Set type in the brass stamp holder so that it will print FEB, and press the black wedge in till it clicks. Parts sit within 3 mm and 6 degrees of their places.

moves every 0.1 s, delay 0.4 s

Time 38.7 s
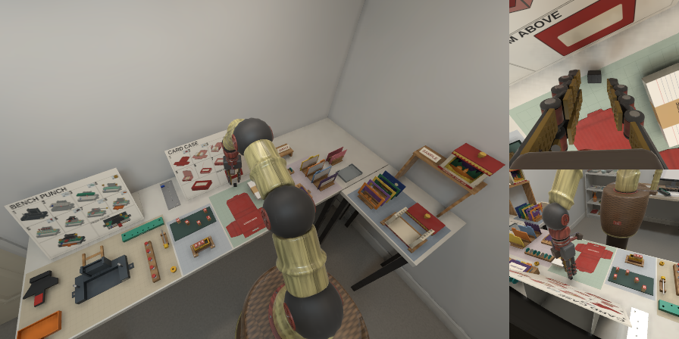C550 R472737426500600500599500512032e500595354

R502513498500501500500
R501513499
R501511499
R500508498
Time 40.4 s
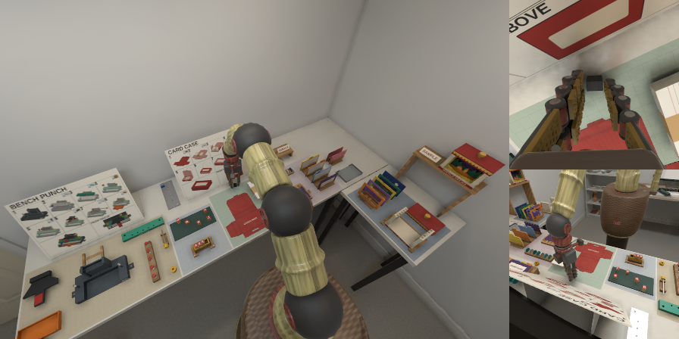C550 R472745426500600500599500511021e499601356

R500492499
R500483499
R500470498
R500462494500497500500
R495465480500487499500
R489476461500476499500
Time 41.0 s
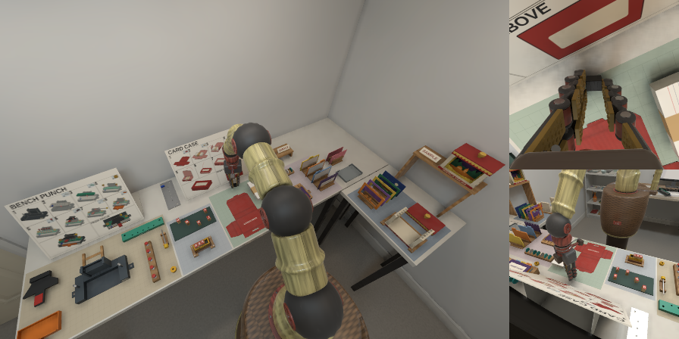C550 R472744426500600500599500511019e499600355

R483489446500465498500
R481494439500458498500
R481498436500454498500
R481499436500453499500
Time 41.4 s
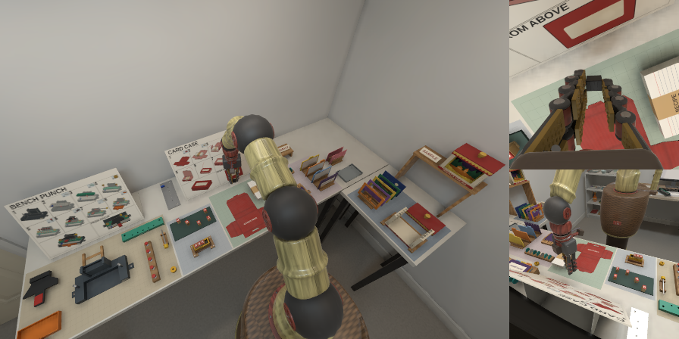C550 R471731423500600500598500518019e500590350

R481499437501453499500
R481499437501454499500
R481499436501454499500
R481499436500454500500
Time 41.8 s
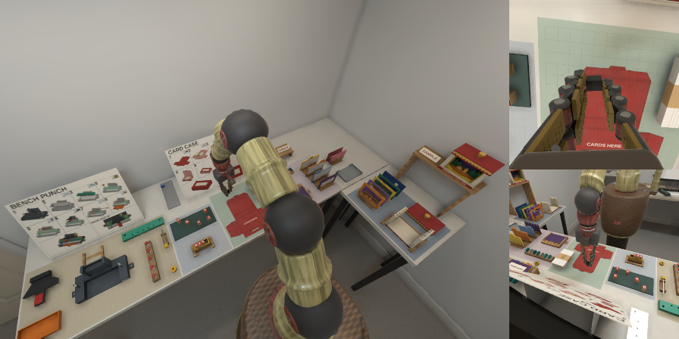C550 R464729399502600502573497568019e495578338

R482499437500454500500
R482499439500457501500
R484500444500468501500
R487503453500481501500
